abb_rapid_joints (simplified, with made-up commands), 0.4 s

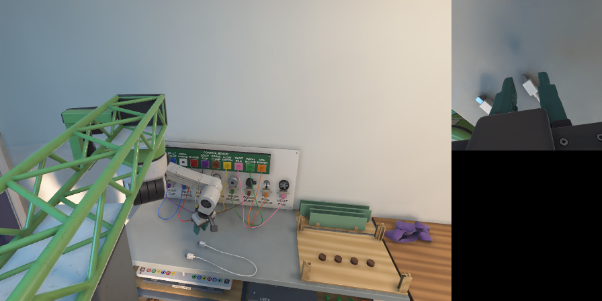R joints -23 77 116 124 -52 -94 -147, 610 -135 84, 27 21 -94, 62 -79 0, 30. Torso joints 539. Base. Camera -387 -212 930, 91 -4 -42, -4 -100 0
MoveAbsJ [-22.8,76.6,116.3,124.2,-52.3,-93.7,-146.9], v10, fine, tool0;
g_MoveTo 29.8;
Set_torso [539.0];
Set_base [0.0,0.0,0.0];

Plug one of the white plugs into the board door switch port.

MoveAbsJ [-22.9,76.1,117.0,123.7,-51.6,-93.1,-146.6], v20, fine, tool0;
Set_base [0.1,-0.1,0.0];
